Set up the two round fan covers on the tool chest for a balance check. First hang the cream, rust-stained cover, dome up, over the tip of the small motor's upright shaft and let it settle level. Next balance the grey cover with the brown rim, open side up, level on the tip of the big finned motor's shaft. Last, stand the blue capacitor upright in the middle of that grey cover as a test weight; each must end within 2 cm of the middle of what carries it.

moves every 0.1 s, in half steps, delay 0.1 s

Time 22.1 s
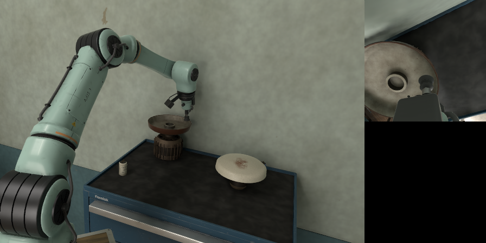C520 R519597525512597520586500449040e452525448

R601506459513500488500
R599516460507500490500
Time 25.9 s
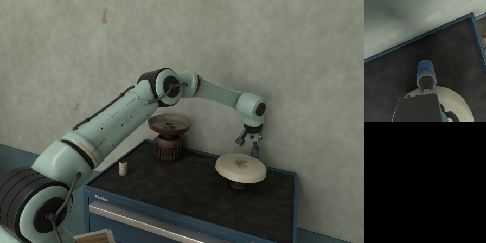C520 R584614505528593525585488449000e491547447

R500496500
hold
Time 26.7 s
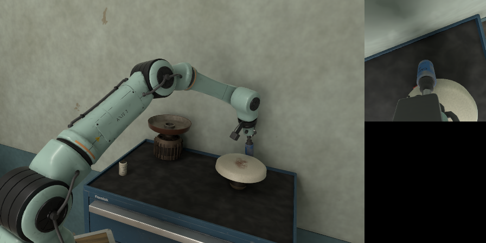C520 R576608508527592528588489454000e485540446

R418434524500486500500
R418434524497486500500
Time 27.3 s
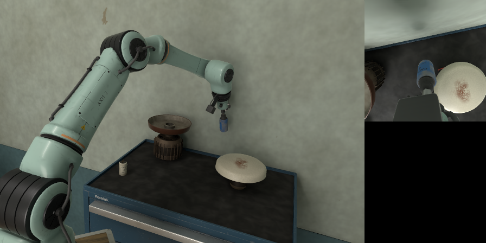C520 R549588517522593530594488469000e467524443

R407470529493486501500
R403484530488486505500
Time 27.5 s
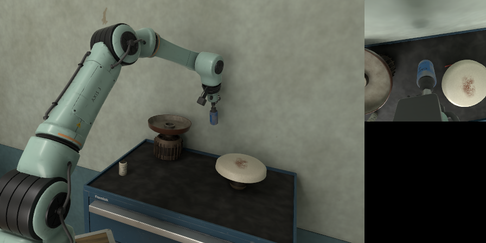C520 R539583520520593530596488474000e461521442

R400494530485486511500
R403504530484484512500
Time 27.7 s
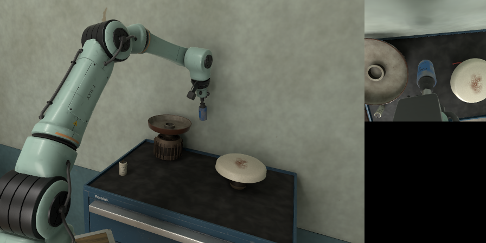C520 R528581523517595527597488480000e456520443

R403512530482484513500
R407518529483486511500
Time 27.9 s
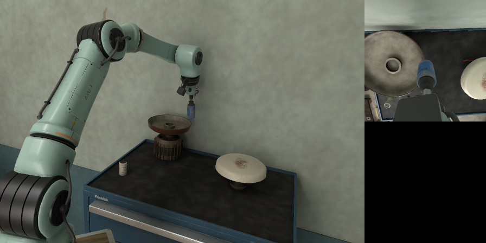C520 R517582527511597522599491487000e453520444

R417524525487486509500
R448532515494490505500
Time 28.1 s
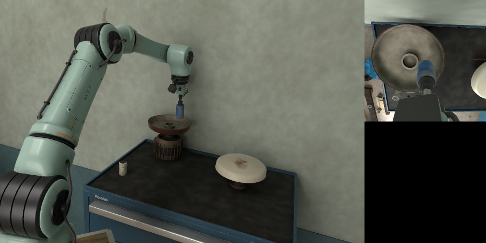C520 R506584530506599516600495493000e450522446

R480536505499496501500
R496522498500498500500
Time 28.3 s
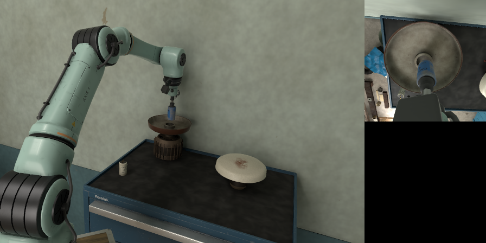C520 R500587532503599513600497497000e449524448

R500506497
hold
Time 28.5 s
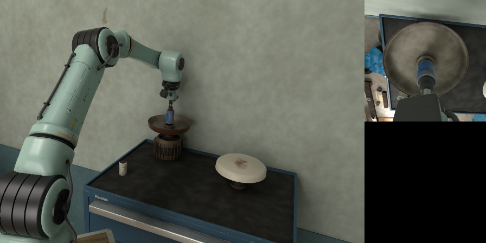C520 R499591533503599512600497498000e448525449

hold
R500496497
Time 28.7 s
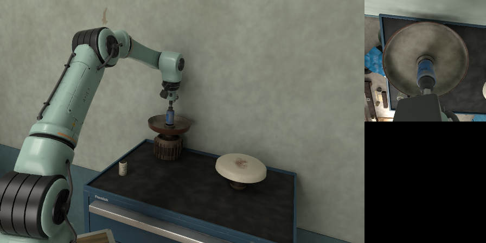C520 R500591533503599513600497498000e448525449

hold
hold
R502496496
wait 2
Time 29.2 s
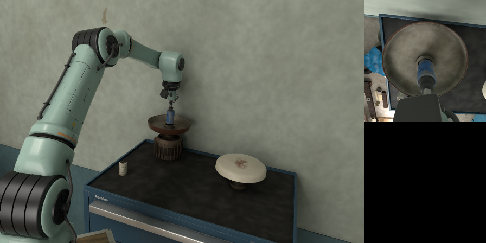C520 R500591532503599513600497498000e448525449

hold
R499498499499500501500
R499498499497500503500
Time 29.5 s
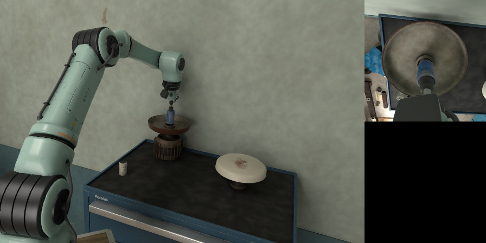C520 R500591532503599512600497498000e448525449

R499500499
R499502499
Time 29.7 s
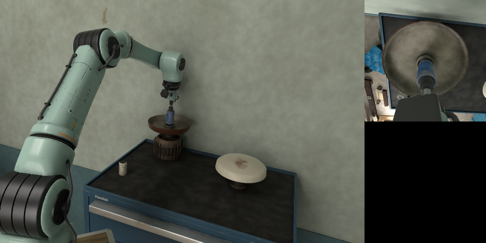C520 R500591533502599511600498498000e449525449

R500506497
R500508497
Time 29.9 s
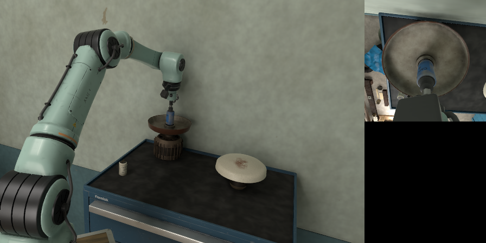C520 R500592533502599511600498498000e449526449

R500508497
R499508499
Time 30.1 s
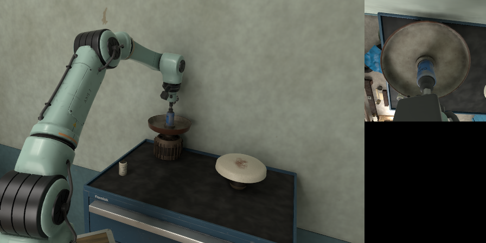C520 R500593533502599511600498498000e449526450

R499506496
R499504496
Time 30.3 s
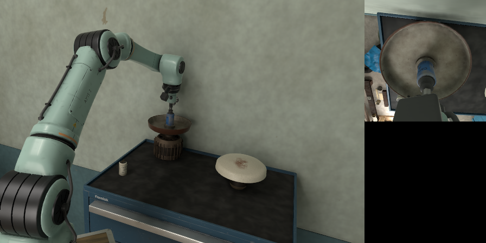C520 R500594533502599511600498498000e449526450

hold
hold
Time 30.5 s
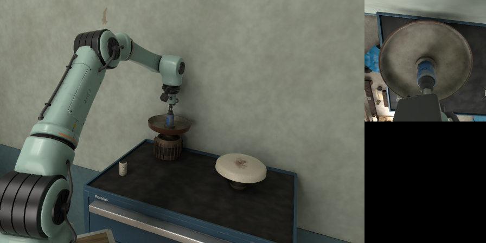C520 R500594532502599511600498498000e449526450

R500498497500500500530
hold
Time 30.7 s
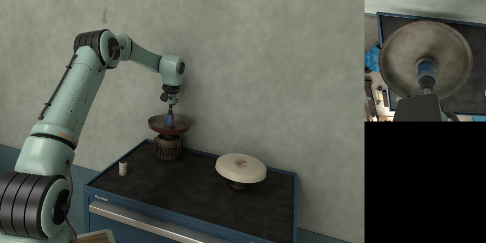C520 R500594532502599511600498498000e449526450

hold
hold
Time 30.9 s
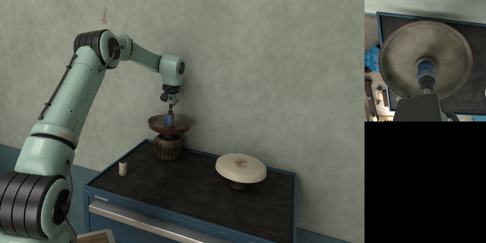C520 R500594532502599511600498498040e449526450

hold
R499490499
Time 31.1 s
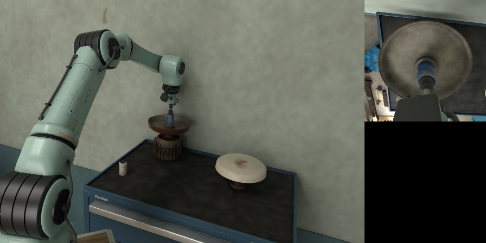C520 R500595533502599511600498498040e449526450

R499478499
R498462491501500499500
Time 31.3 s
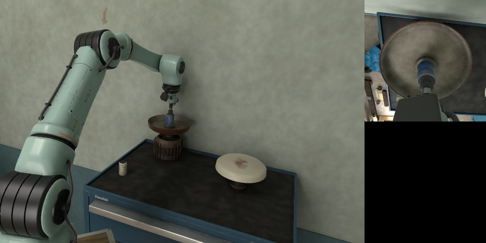C520 R500593533502599511600498498040e449526450

R495452486506500497500
R488448473513500493500
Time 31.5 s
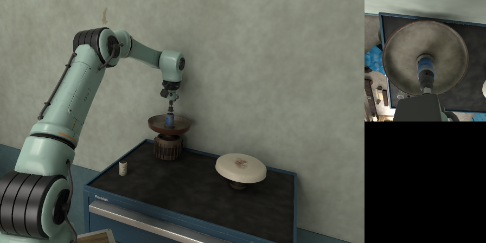C520 R499589532503599512600497498040e449525449

R483450458520500489500
R482456454525500488500
